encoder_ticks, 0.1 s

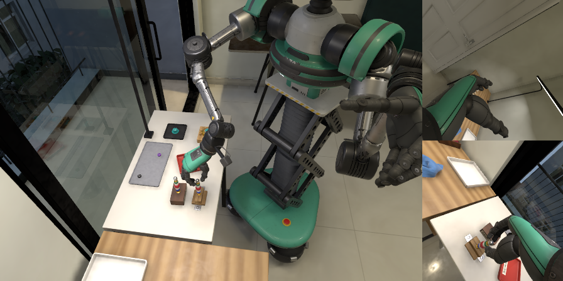R joints 78 14 -99 82 43 -81 101, 527 4 115, -5 2 -100, 92 -39 -5, 17, tips 15 30 124, 24 62 125, 6 62 125, -10 40 66, -22 39 59. L joints 44 23 24 129 15 -94 105, 477 416 612, 95 -30 6, -30 -90 31, 96, tips 15 12 123, 21 -106 124, 4 -106 125, -13 -107 122, -28 -104 102. Torso joints 349. Camera 821 504 912, -41 -56 -72, -78 62 -4
2936,2205,927,2979,2542,1126,3192,17,15,30,124,24,62,125,6,62,125,-10,40,66,-22,39,59,2548,2309,2320,3521,2214,975,3246,96,15,12,123,21,-106,124,4,-106,125,-13,-107,122,-28,-104,102,349

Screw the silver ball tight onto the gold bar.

2935,2205,928,2980,2542,1122,3196,10,15,34,124,24,57,125,6,58,125,-10,41,65,-21,39,59,2548,2309,2321,3521,2214,975,3246,96,15,12,123,21,-106,124,4,-106,125,-13,-107,122,-28,-104,102,349
